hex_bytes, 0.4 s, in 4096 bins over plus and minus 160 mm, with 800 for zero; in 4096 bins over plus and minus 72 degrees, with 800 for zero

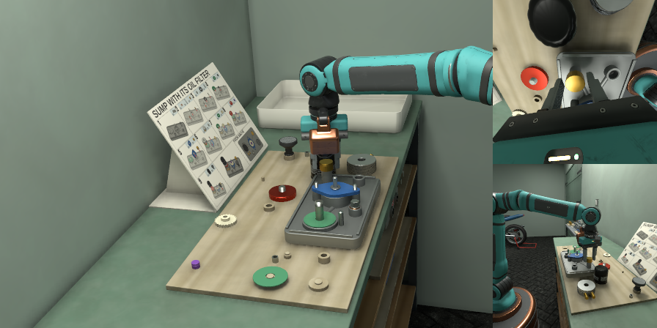R 132 694 1510, 0 100 0, 99 0 -11, 44. Camera 788, -4 41 91, 100 10 0

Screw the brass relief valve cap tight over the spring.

8038078038037FC5769A4
